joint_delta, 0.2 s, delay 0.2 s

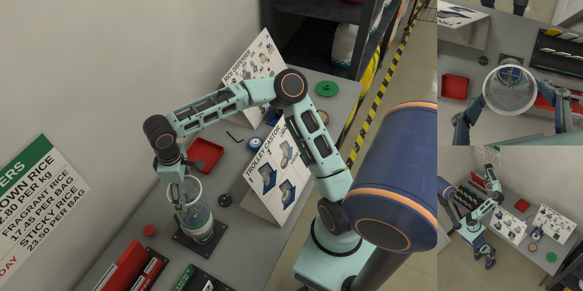R joints 38 52 97 95 -51 92 -148, 467 148 1193, -1 1 -100, -48 88 1, 109. Torso joints 441. Base. Camera 13 456 2046, 42 -46 -78, -84 -53 -13

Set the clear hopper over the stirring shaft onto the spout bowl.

R498504493509496491504495 B500500500
